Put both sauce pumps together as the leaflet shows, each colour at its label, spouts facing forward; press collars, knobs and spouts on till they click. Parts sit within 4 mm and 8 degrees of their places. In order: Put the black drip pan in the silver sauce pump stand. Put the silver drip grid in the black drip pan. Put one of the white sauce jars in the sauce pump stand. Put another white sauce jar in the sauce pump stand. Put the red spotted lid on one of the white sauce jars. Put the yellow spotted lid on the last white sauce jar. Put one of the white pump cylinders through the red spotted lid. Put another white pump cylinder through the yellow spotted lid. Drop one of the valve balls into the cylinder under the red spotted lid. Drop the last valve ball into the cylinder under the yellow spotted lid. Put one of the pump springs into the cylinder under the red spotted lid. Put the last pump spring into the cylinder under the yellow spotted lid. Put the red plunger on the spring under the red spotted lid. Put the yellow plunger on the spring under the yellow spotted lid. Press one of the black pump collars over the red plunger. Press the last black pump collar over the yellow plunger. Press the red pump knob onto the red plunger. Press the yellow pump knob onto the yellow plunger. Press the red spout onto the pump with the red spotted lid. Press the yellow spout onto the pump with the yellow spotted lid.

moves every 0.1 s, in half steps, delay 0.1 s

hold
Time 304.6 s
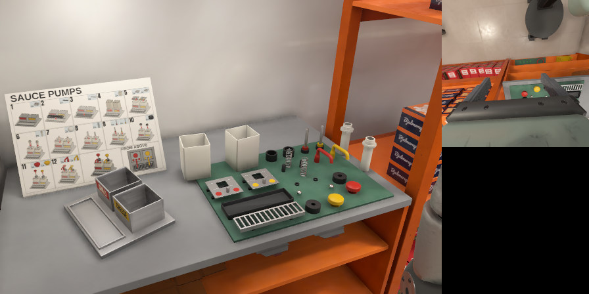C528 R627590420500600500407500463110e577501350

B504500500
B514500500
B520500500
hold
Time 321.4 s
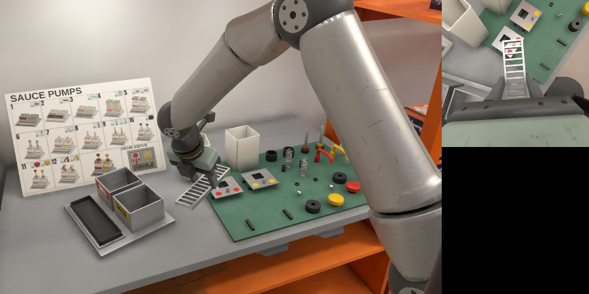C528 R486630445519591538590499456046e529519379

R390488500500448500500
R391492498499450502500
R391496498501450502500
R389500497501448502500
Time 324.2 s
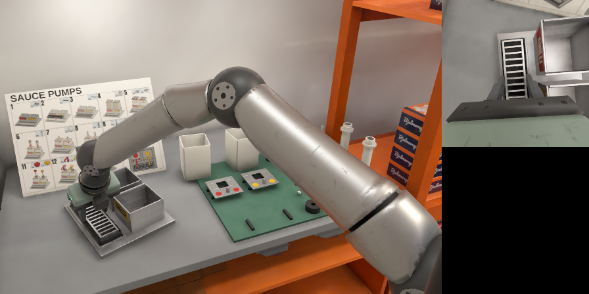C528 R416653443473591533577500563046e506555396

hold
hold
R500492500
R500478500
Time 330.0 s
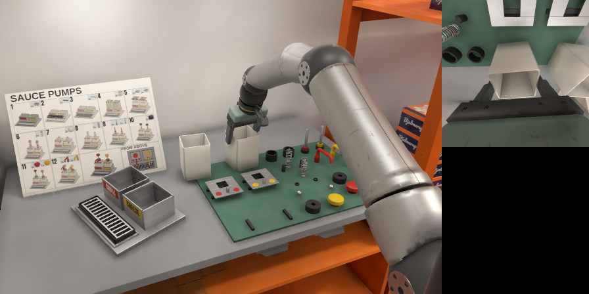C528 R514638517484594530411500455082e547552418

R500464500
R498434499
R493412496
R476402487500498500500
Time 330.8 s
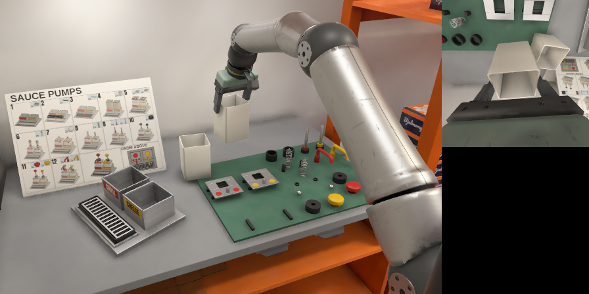C528 R503608511483594530412500452082e544541410

R411462453500492500500
R408474450500492500500
R404482449500492500500
R402488449500492500500
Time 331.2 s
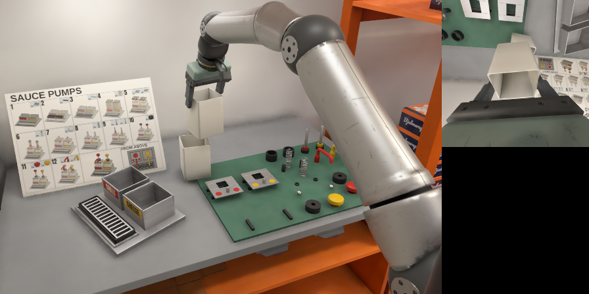C528 R483600501482594529415500447082e536537404

R404494449500492500500
R406504450500492500500
R404510449499492502500
R404516448499494502500
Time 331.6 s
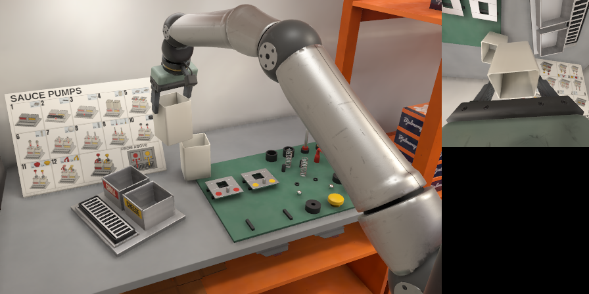C528 R461600489480594528418500442082e526538399

R406522450500494500500
R409530453500494500500
R411540453500494500500
R421548456502494501500
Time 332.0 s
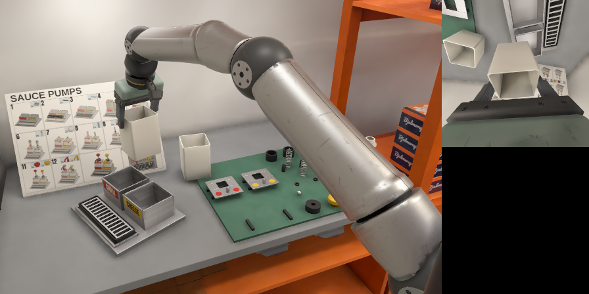C528 R440606478479594527421500439082e516543396

R431552463
R453544475
R473532486
R491514495
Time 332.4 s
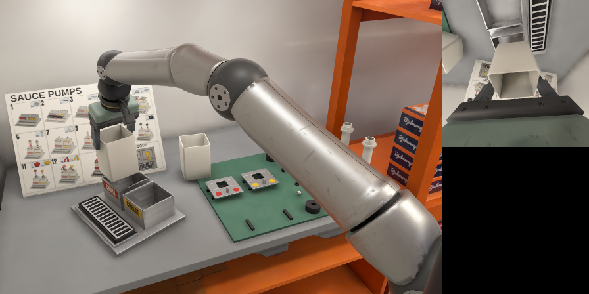C528 R427617471478594527422500437082e506551394

R499502498
hold
hold
R506498502500494500500
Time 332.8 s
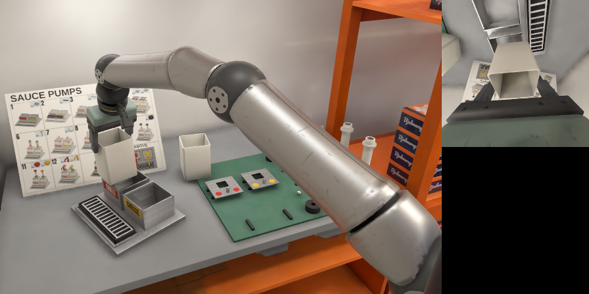C528 R426617470478594527422500437082e506552394

R514496504500490500500
R522498504500490500500
R522500504500490500500
R514502502
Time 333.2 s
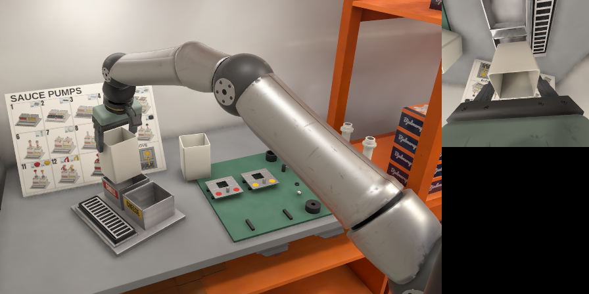C528 R430617471476594526427500432082e508549394

R504500501498498499500
hold
hold
R502508501
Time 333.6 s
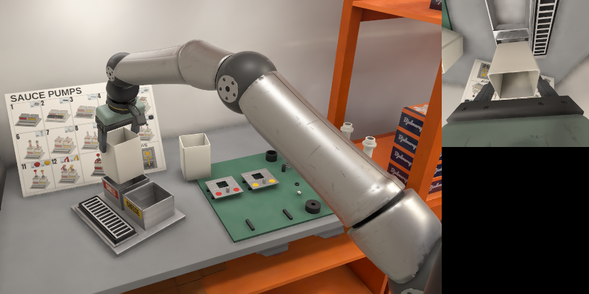C528 R431618471476594524428500430082e510549395

R502518501502500501500
R500520500
R499518498
R500526500
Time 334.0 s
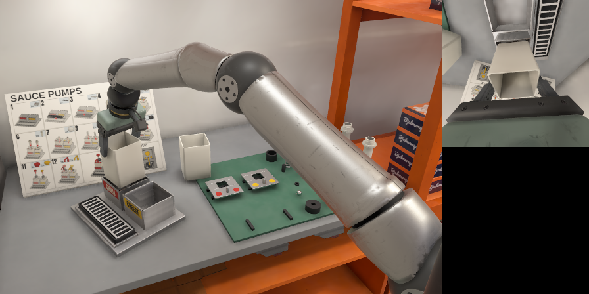C528 R431621471476594525428500430082e510549395

R500534500
R500544500
R500550500
R500542500
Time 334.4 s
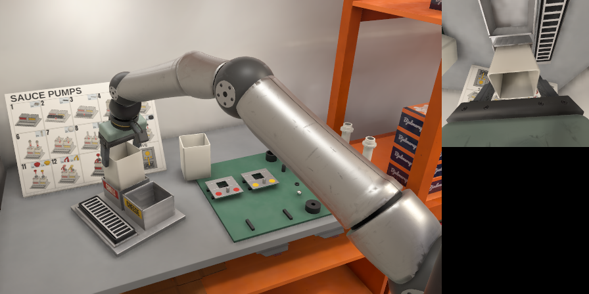C528 R431630471476594525428500430082e509551396

R500528500
R502520499
R502518499
hold
